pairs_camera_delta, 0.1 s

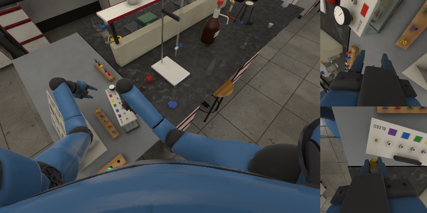R -154 23 770, 0 48 87, -80 -53 29, 24. L -447 -91 874, 27 8 96, -51 86 7, 50. Base. Camera 885, 0 -48 -88

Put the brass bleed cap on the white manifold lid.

R: position x=-31 y=+15 z=-18 rotation rx=+0.0 ry=-7.5 rz=-13.8 grip=-24 | L: position x=+0 y=+0 z=+0 | base forward=+0 left=+0 turn_left=+0.0
